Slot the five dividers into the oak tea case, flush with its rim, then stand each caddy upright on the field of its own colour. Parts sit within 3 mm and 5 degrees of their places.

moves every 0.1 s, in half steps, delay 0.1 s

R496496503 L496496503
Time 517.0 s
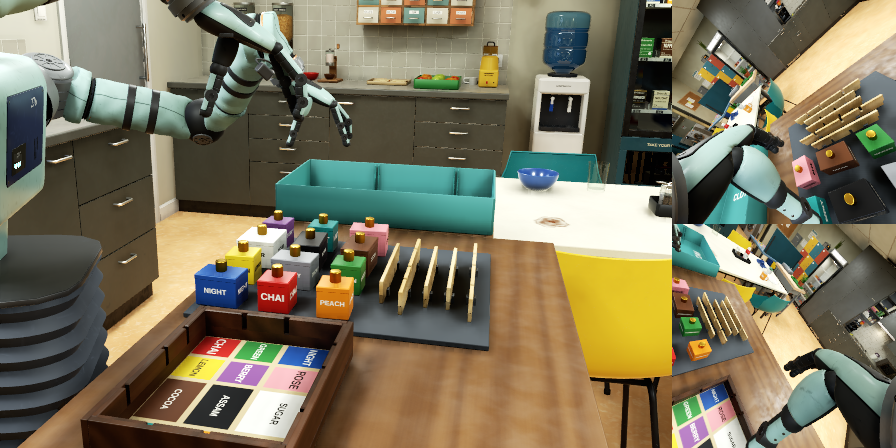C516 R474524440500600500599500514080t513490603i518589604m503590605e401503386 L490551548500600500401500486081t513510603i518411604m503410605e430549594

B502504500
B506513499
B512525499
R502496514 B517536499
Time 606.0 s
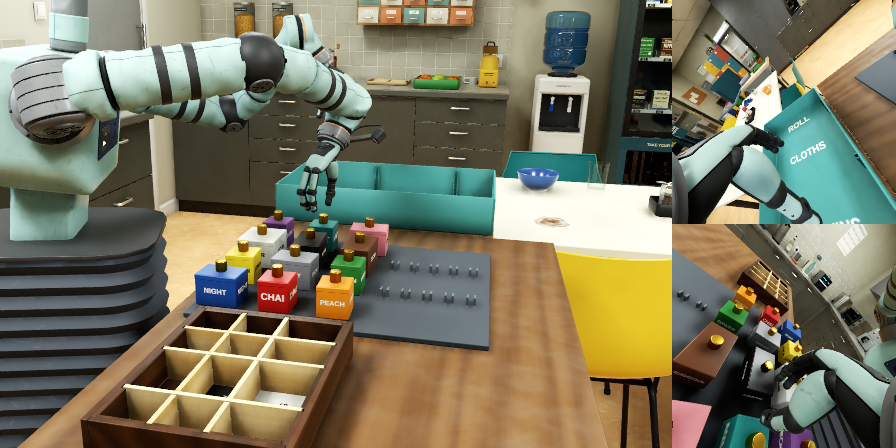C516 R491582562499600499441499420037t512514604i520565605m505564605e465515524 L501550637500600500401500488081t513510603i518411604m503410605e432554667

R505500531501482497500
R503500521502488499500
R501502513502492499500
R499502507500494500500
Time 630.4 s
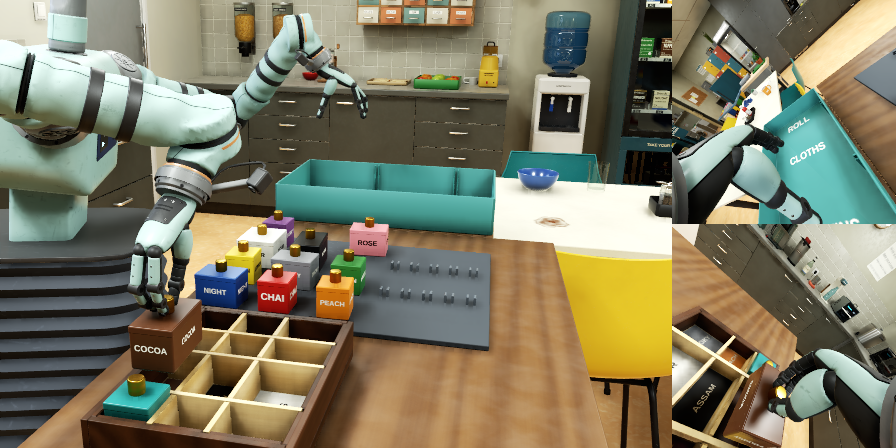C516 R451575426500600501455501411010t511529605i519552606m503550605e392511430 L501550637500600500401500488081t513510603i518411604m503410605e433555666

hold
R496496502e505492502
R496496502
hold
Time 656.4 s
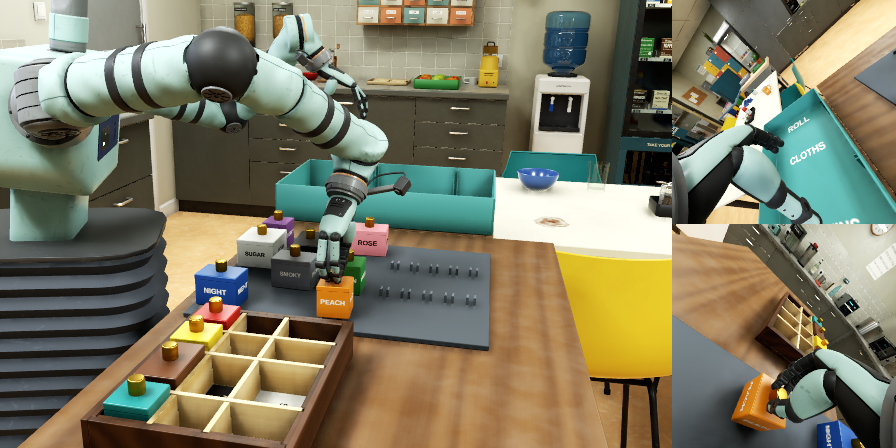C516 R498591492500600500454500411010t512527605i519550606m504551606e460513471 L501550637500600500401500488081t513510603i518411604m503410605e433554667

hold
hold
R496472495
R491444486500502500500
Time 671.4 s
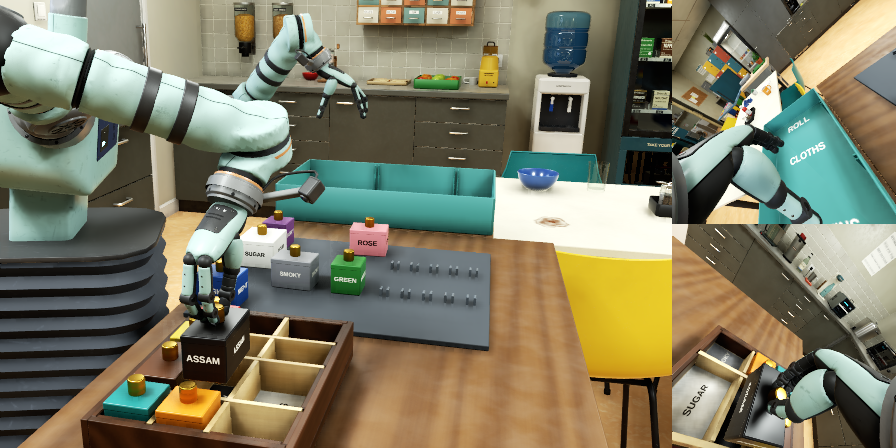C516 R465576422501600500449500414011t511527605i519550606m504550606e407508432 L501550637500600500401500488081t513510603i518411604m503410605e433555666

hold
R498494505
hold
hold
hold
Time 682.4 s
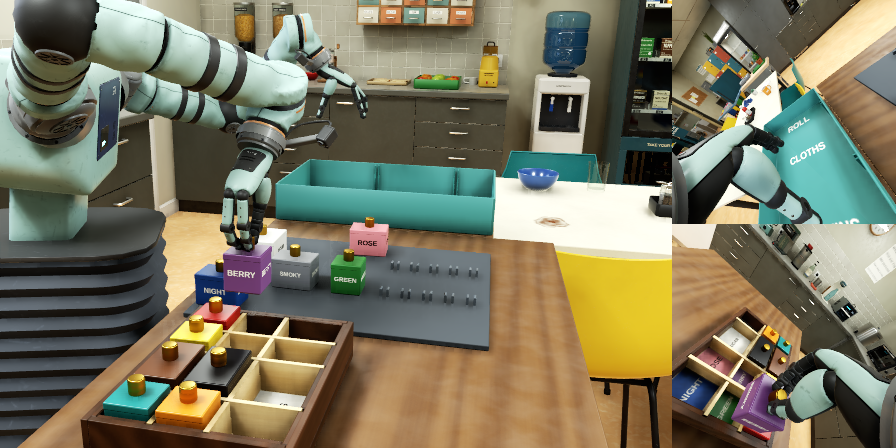C516 R470568456500600501456501410011t511526605i519549606m504550606e421501439 L501550637500600500401500488081t513510603i518411604m503410605e433555666

R498518444
R497518464
R497514479
R497512488
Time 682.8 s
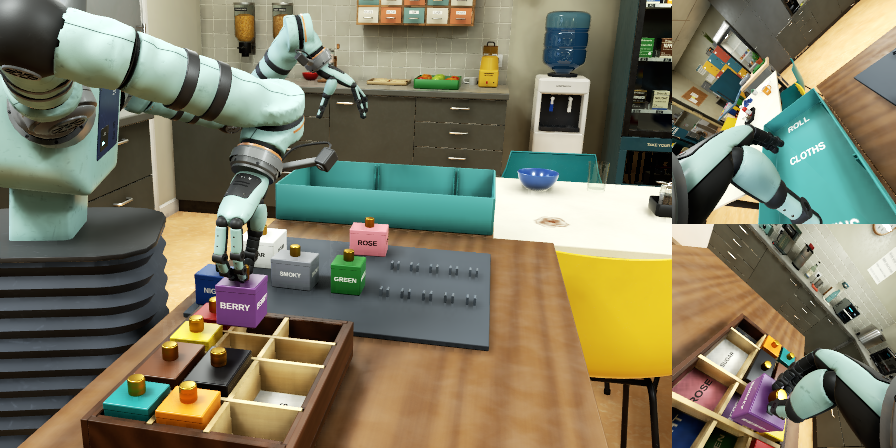C516 R470573443500600501456501410011t511526605i519549606m504550606e416504436 L501550637500600500401500488081t513510603i518411604m503410605e433555666

R497508495
R497506499
R498504501
hold
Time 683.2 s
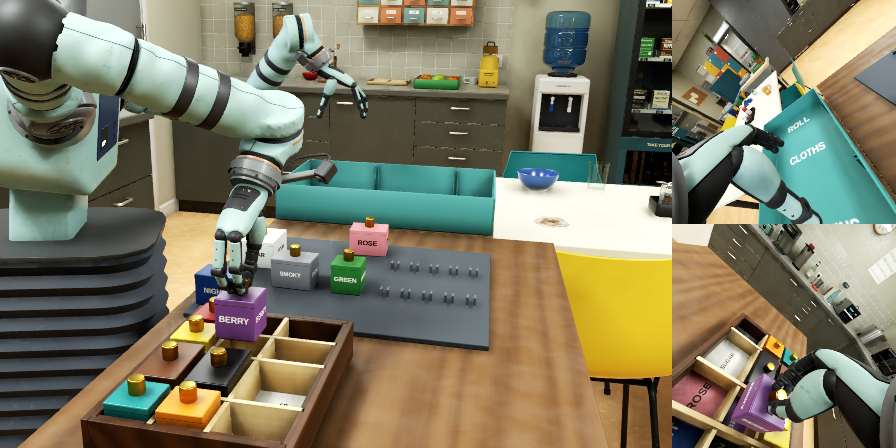C516 R470576441500600500456500410011t511526605i519549606m504550606e416505435 L501550637500600500401500488081t513510603i518411604m503410605e433555666

hold
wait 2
R497496504
R498494505
hold
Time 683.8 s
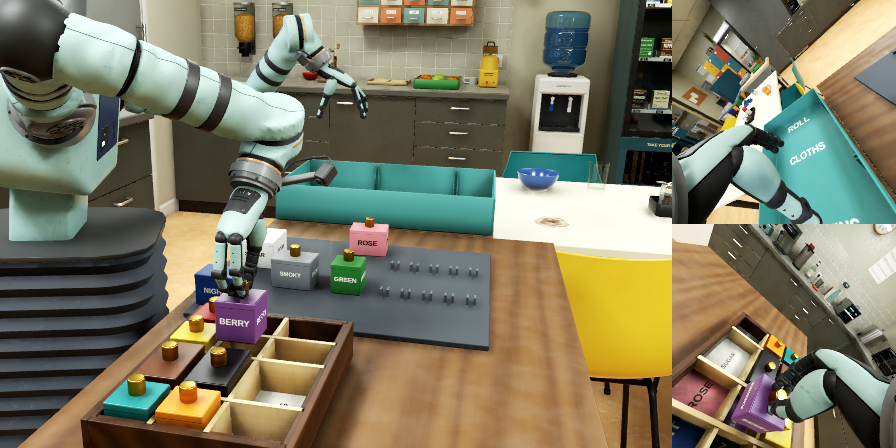C516 R470576441500600500456500410011t511526605i519549606m504550606e417505436 L501550637500600500401500488081t513510603i518411604m503410605e433555666

hold
R496496502
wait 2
R497500499
R496506497502502499500
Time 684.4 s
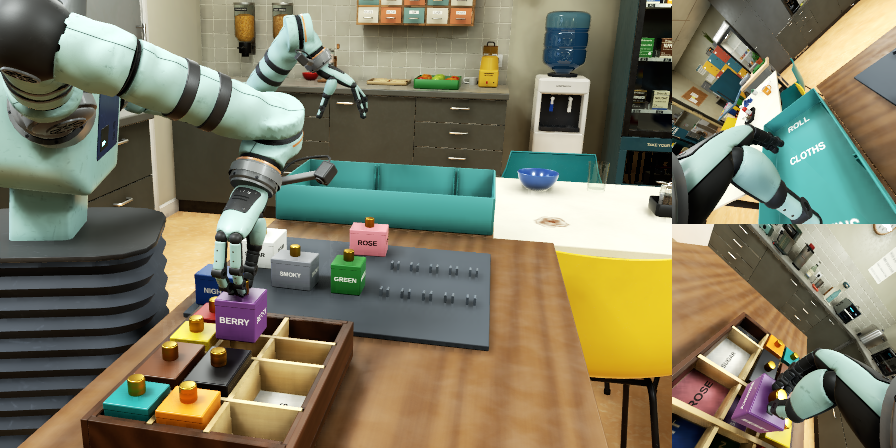C516 R470576441500600500456500410011t511526605i519549606m504550606e417505436 L501550637500600500401500488081t513510603i518411604m503410605e433555666

R495512498
R496518500502502499500
R498522501
R498522501
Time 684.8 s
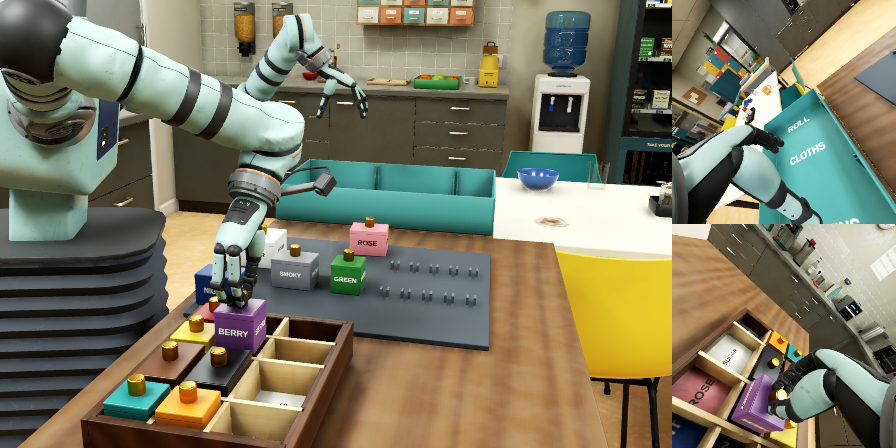C516 R470580441501600502455502411011t511526605i519549606m504550606e417505436 L501550637500600500401500488081t513510603i518411604m503410605e433555666

R496522502
R496524502
R498522501
R498518501499500498500
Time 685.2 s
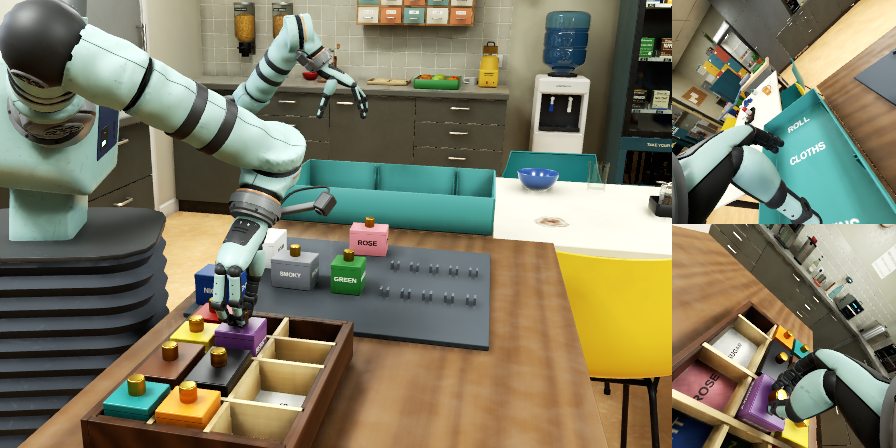C516 R470586441501600502455502411011t511526605i519549606m504550606e420506436 L501550637500600500401500488081t513510603i518411604m503410605e433555666

R496514502
R496508502
hold
hold
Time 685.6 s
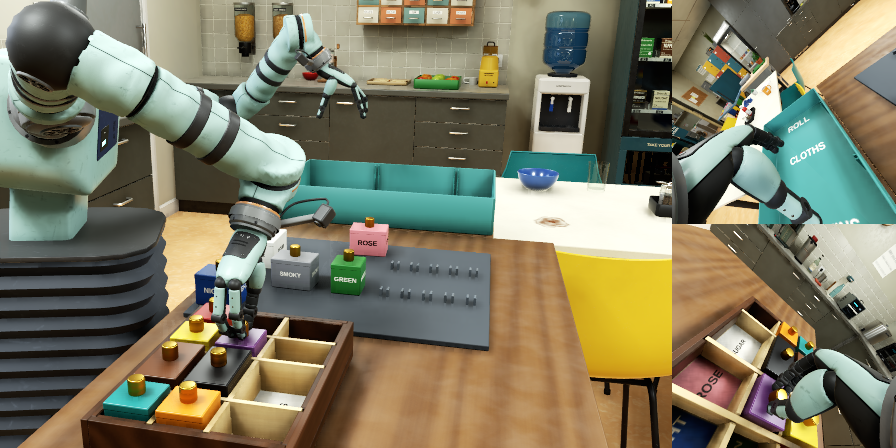C516 R470590441501600501455502411010t511526605i519549606m504550606e421507437 L501550637500600500401500488081t513510603i518411604m503410605e433555666

Rt502509498i499496499m500495498
R498496501t501503499i500498499m500498499
R498494501t500499500i500501500m500501500
R498490501i500501500m500501500
R498470501t500499500i500502500m500502500
R502452508t500498500i500503500m500502500
R516456543t500495500i500506500m500505500
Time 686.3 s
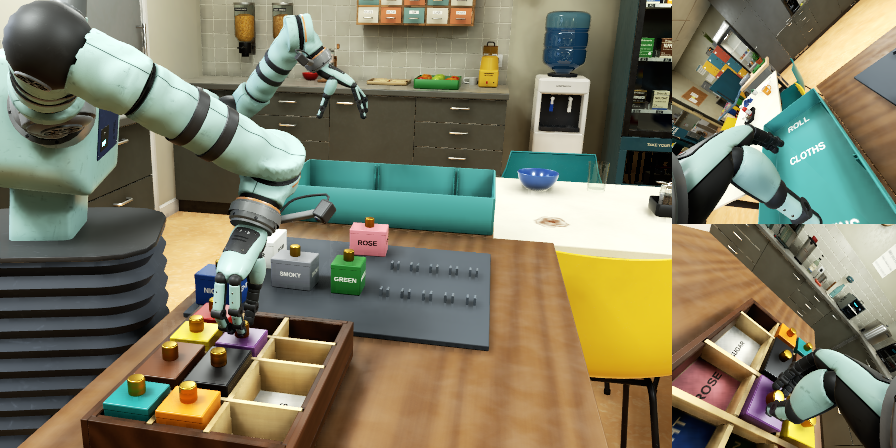C516 R470587441501600501455502411014t511524606i519551606m504552606e420507436 L501550637500600500401500488081t513510603i518411604m503410605e433555666

R534470581t501491499i500510500m500510500
R545482601t501491499i501511500m501511500
R548488608t501494499m501507499
R549492610
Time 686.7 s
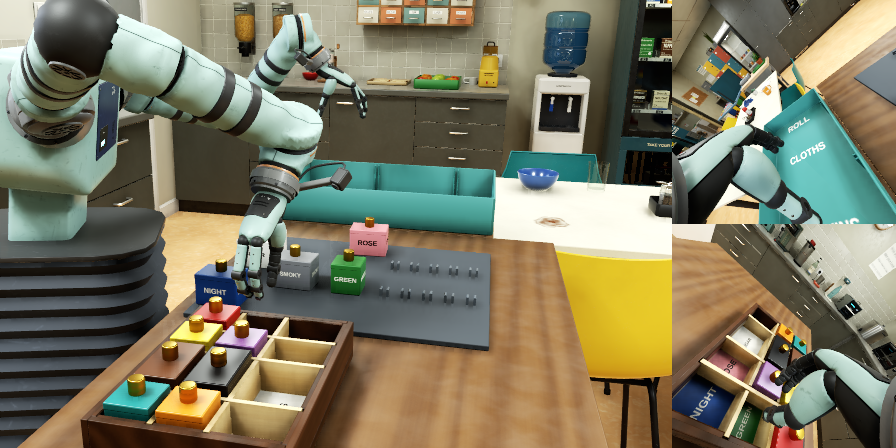C516 R476580455501600501455501411031t511517605i519560606m504561606e430504442 L501550637500600500401500488081t513510603i518411604m503410605e433555666

R547494610500502500500t501499500
R547496610
R546498609e572518579
R545498607500500500500
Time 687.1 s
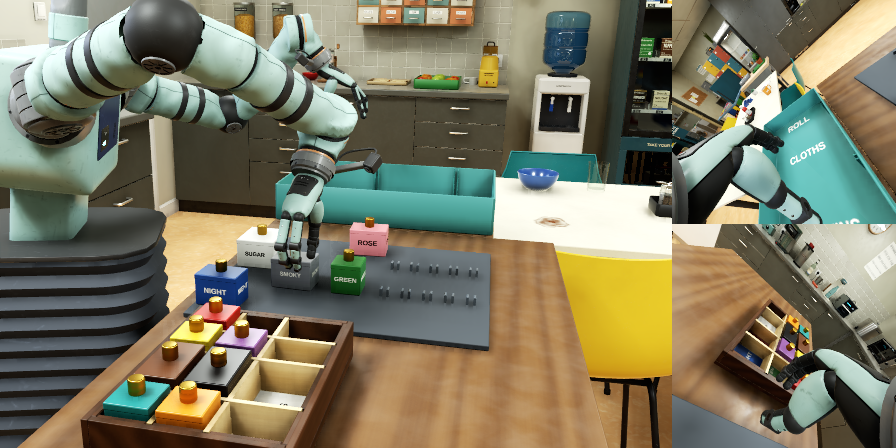C516 R488580480501600500454500411037t512514605i520564606m505564605e448504458 L501550637500600500401500488081t513510603i518411604m503410605e433555666

R544500603
R541502593
R535502581502500499500
R527502562
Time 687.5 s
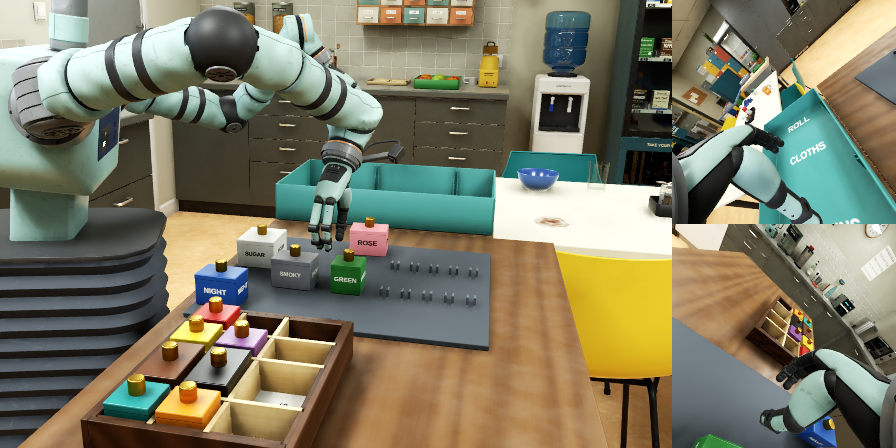C516 R498581503500600500454499411037t512514605i520564606m505564605e461507477 L501550637500600500401500488081t513510603i518411604m503410605e433555667

R519504546
R513504532
R509504520
R506504513
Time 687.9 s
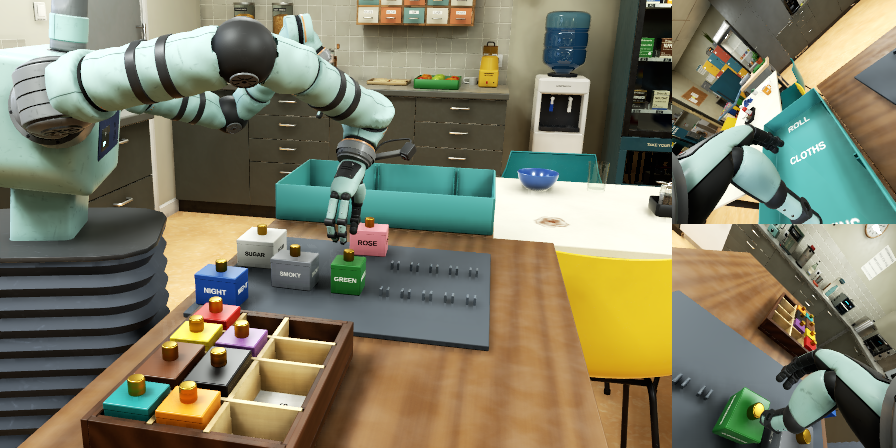C516 R503582514500600500454500411037t512514605i520564606m505564605e465510488 L501550637500600500401500488081t513510603i518411604m503410605e433555667

R502504508
R499504503
R499504498
hold
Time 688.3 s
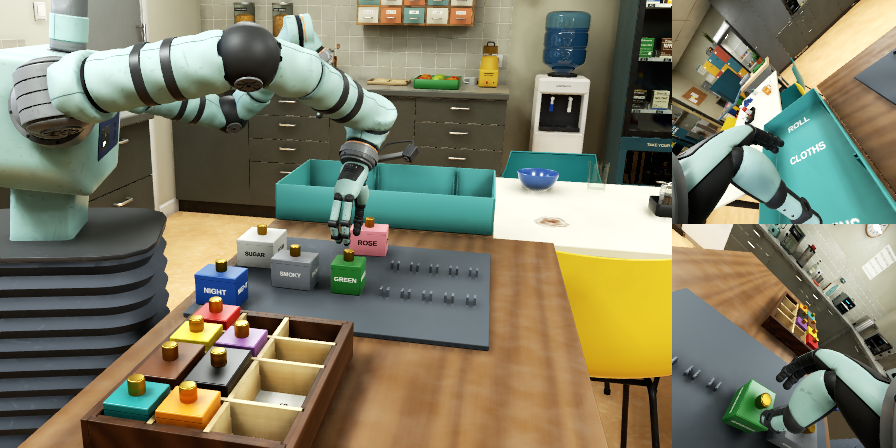C516 R504583517500600500454500411037t512514605i520564606m505564605e466512491 L501550637500600500401500488081t513510603i518411604m503410605e433555667

R497498499
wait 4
R498498496
hold
hold
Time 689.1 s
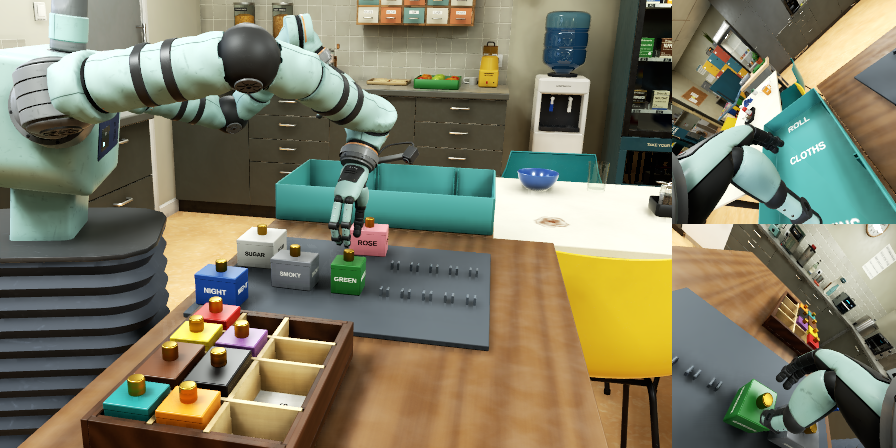C516 R504584516500600500454500411037t512514605i520564606m505564605e466512491 L501550637500600500401500488081t513510603i518411604m503410605e433555667

hold
R496506500t500506500i500494500m500496501
R496516500
R497524499t500506500i500493500m500495500
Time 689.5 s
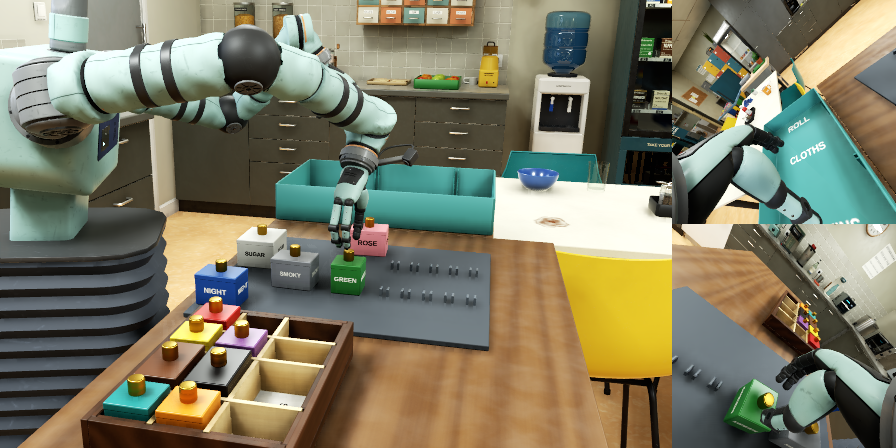C516 R504585516500600500454500411032t513517605i520561606m505562606e466513491 L501550637500600500401500488081t513510603i518411604m503410605e433555667

R497526499t500505500i500493500m500494500
R497522499t500505500i500493500m500494500
R497514499t500505500i500493500m500495500
Rt500505500i500493500m500494500
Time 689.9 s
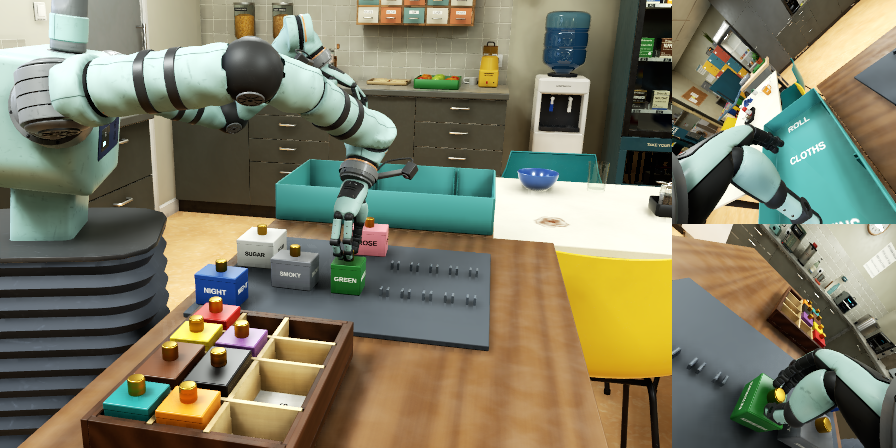C516 R504591516500600500454500411019t513523605i520553606m505555606e467516491 L501550637500600500401500488081t513510603i518411604m503410605e433555667

Rt500505500m500494500
Rt500505500i500499499m500494500
Rt500503499i500495499m500498499
Rt500508499i498497499m499495499
Rt500513497i498493498m499493497
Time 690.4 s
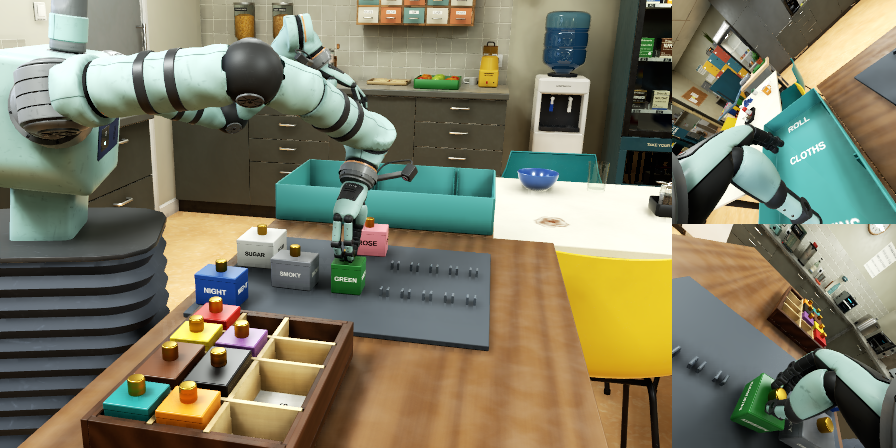C516 R504591516500600500454500411012t513526605i520550606m505551606e467517491 L501550637500600500401500488081t513510603i518411604m503410605e433555667

hold
Rt499512496
hold
hold
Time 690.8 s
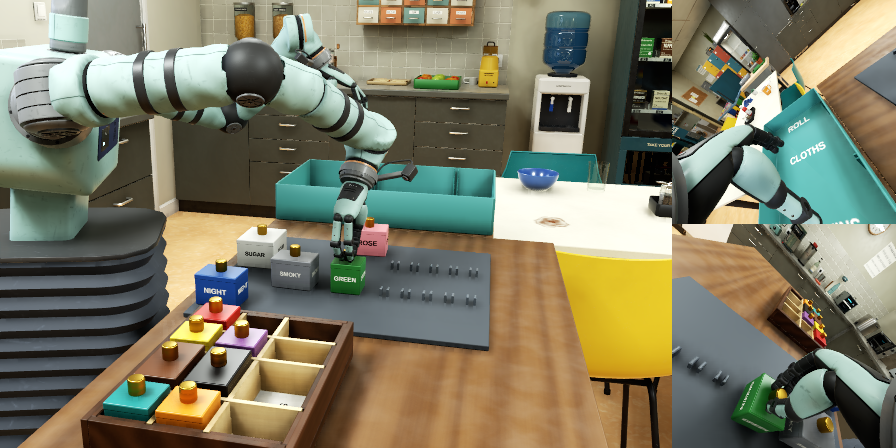C516 R504591516500600500454500411010t512527605i519549606m504550606e467517491 L501550637500600500401500488081t513510603i518411604m503410605e433555667

hold
hold
hold
hold
R496472497
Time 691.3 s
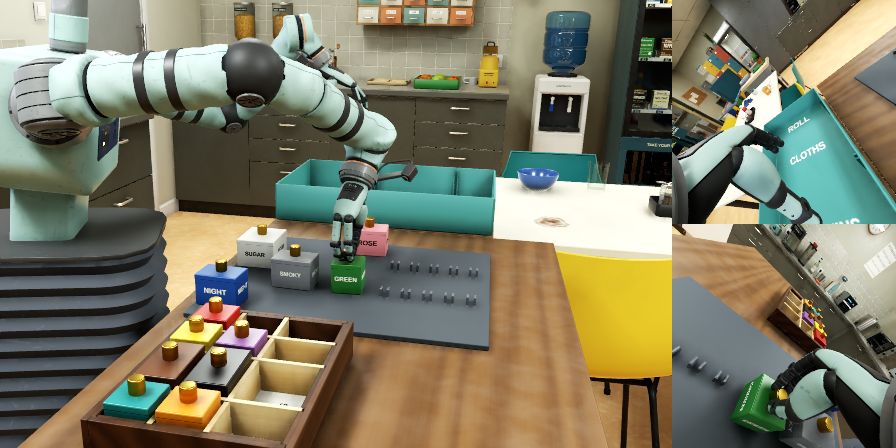C516 R504591516500600500454500411010t512527605i519549606m504550606e467517491 L501550637500600500401500488081t513510603i518411604m503410605e433555667

R493446490
R479432465
R466428436
R456442415
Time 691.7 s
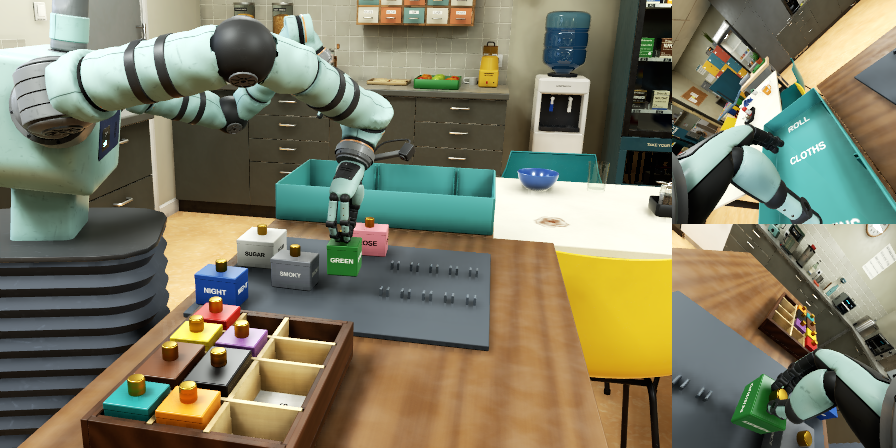C516 R501580511500600500454500411010t511527605i519549606m504550606e464510487 L501550637500600500401500488081t513510603i518411604m503410605e433555667

R447464401498502501500e455472413
R444480394e447488406
R444488389501502502500e442490413
R445494391
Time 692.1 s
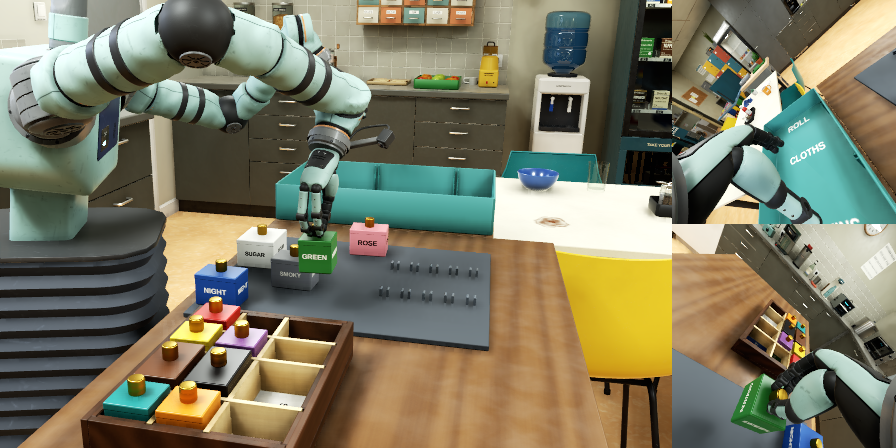C516 R490573489501600500453501412010t511527605i519549606m504550606e454502466 L501550637500600500401500488081t513510603i518411604m503410605e433555667

R445498396
R449500405498502501500
R455502417
R465502435
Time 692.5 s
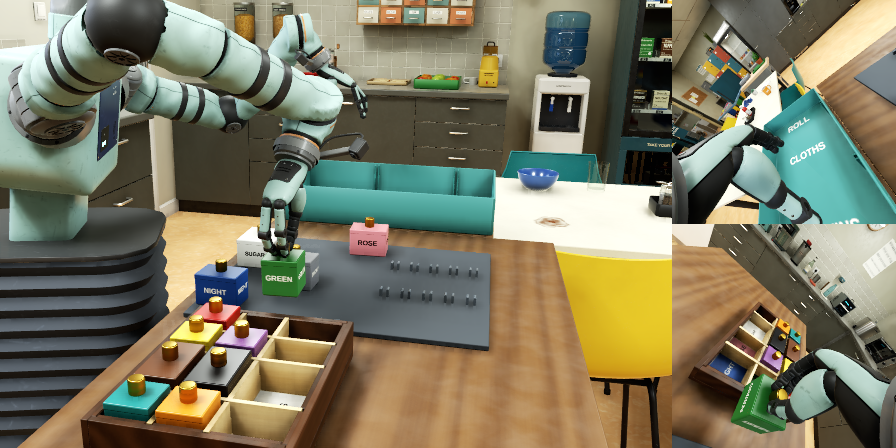C516 R479574468501600501452501412010t511527605i519549606m504550606e438501449 L501550637500600500401500488081t513510603i518411604m503410605e433555666

R474502453
R481502469
R485500478
R491500485
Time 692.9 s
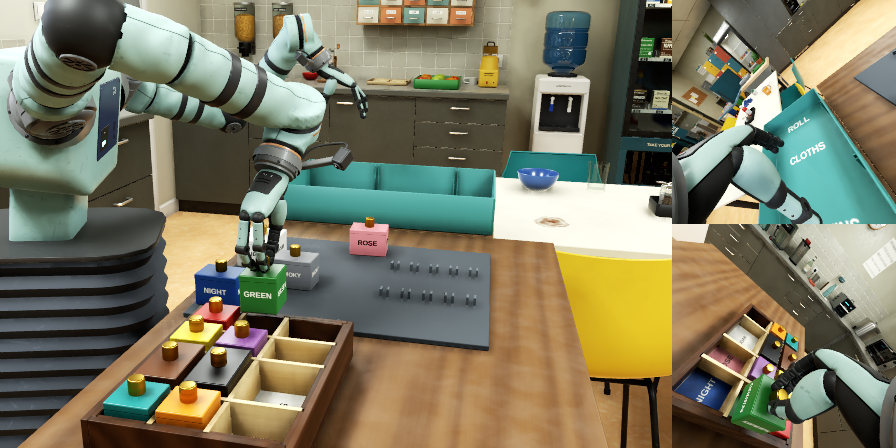C516 R474575458500600501452501412010t511527605i519549606m504550606e429502442 L501550637500600500401500488081t513510603i518411604m503410605e433555666

R493502490
R494502496
R496502500
hold
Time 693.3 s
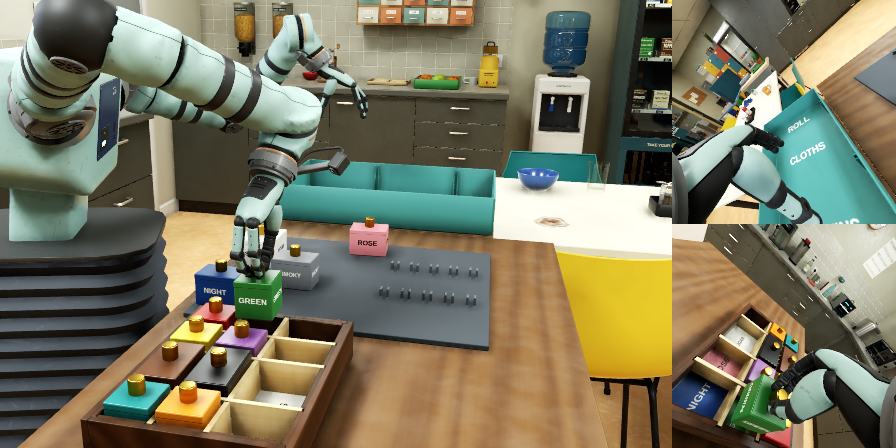C516 R473576456500600501452501412010t511527605i519549606m504550606e427503441 L501550637500600500401500488081t513510603i518411604m503410605e433555666

hold
R498496501
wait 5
R497496504
hold
